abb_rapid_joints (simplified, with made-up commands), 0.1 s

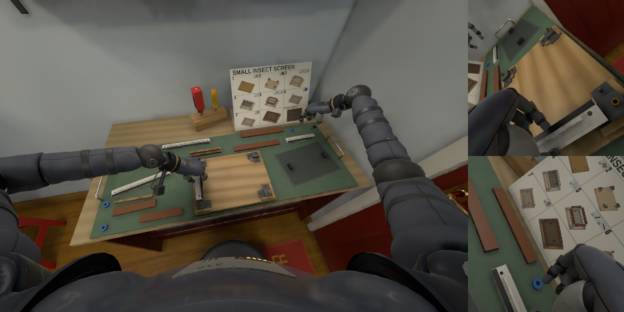R joints 53 35 -29 52 73 -72 -52, 671 -349 932, 0 0 -100, 69 72 0, 21, tips 15 22 124, 15 73 126, 6 43 74, -10 40 66, -21 39 59. L joints 71 59 -103 117 78 -33 -24, 408 145 878, 7 1 -100, -19 98 0, 14, tips 15 -27 124, 15 -67 125, 6 -45 63, -10 -43 56, -22 -42 51. Torso joints 755. Base. Head 0 55. Camera 122 0 1456, 57 0 -82, 0 -100 0
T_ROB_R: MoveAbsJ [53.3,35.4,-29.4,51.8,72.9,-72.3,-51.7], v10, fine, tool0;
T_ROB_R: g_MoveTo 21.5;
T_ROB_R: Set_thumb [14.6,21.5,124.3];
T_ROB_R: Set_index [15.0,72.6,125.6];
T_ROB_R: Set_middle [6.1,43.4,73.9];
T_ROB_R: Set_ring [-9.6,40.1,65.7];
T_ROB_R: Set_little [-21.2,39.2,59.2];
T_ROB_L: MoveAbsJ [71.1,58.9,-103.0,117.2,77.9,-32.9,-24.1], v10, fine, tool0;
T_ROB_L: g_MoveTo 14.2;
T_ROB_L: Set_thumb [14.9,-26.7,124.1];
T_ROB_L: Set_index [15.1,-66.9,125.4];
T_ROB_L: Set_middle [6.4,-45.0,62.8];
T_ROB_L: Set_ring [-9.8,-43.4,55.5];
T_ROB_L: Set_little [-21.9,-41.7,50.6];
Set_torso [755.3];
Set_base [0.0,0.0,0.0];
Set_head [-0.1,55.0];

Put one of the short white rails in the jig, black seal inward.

T_ROB_R: MoveAbsJ [53.2,35.5,-29.4,52.0,72.9,-72.2,-51.6], v10, fine, tool0;
T_ROB_R: g_MoveTo 21.7;
T_ROB_R: Set_thumb [14.8,21.8,124.4];
T_ROB_R: Set_index [14.8,72.2,125.5];
T_ROB_R: Set_middle [6.0,43.5,74.2];
T_ROB_R: Set_ring [-9.6,40.0,65.7];
T_ROB_R: Set_little [-20.7,38.5,58.5];
T_ROB_L: MoveAbsJ [70.8,58.8,-103.1,117.1,76.4,-33.0,-22.7], v20, fine, tool0;
T_ROB_L: g_MoveTo 0.0;
T_ROB_L: Set_thumb [15.8,-37.8,121.5];
T_ROB_L: Set_index [16.5,-56.0,122.8];
T_ROB_L: Set_middle [6.4,-44.2,63.3];
T_ROB_L: Set_ring [-9.9,-43.6,55.3];
T_ROB_L: Set_little [-21.6,-41.7,50.6];
